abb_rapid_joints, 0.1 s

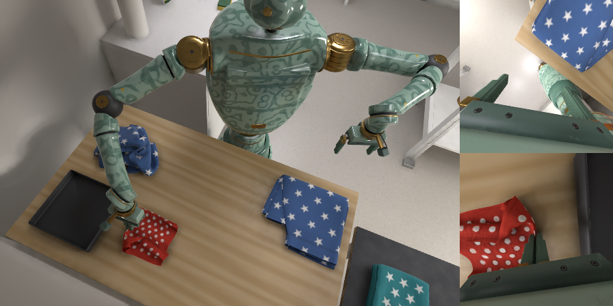R joints 60 67 -80 80 87 -65 61, 480 -504 25, 20 -10 -97, -41 -91 1, 3. L joints 98 79 -94 137 124 -108 88, 320 311 226, -1 0 -100, -8 -100 0, 109. Torso joints 359. Base. Camera 803 -217 1090, -50 9 -86, 8 100 5
T_ROB_R: MoveAbsJ [59.8,67.0,-79.7,80.0,87.1,-64.7,61.2], vmax, fine, tool0;
T_ROB_R: g_MoveTo 2.6;
T_ROB_L: MoveAbsJ [98.3,78.9,-93.5,137.4,124.3,-107.9,88.2], vmax, fine, tool0;
T_ROB_L: g_MoveTo 108.8;
Set_torso [358.7];
Set_base [0.0,0.0,0.0];

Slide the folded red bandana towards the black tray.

T_ROB_R: MoveAbsJ [59.4,67.0,-79.7,79.4,87.1,-64.2,60.6], vmax, fine, tool0;
T_ROB_R: g_MoveTo 0.0;
Set_base [0.1,0.0,0.0];
